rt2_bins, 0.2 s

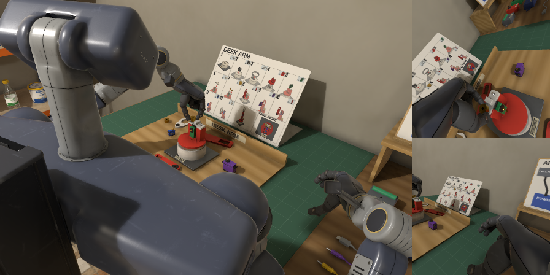R 382 -329 150, 29 53 -80, 94 -3 33, 68, tips 15 5 124, 24 89 125, 6 88 125, -10 40 66, -22 39 59. L 588 114 145, -1 2 -100, -61 79 2, 6, tips 16 -33 124, 15 -64 125, 7 -45 63, -10 -42 56, -22 -42 51. Base. Camera -221 -310 657, 76 35 -55, 43 -90 3

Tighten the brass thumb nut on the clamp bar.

0 128 128 128 128 128 128 74 128 128 128 128 128 128 128 128 128 128 128 128 128 128 128 128 128 127 128 128 151 238 129 132 129 128 125 129 128 129 129 128 129 129 128 128 129 128 128 128
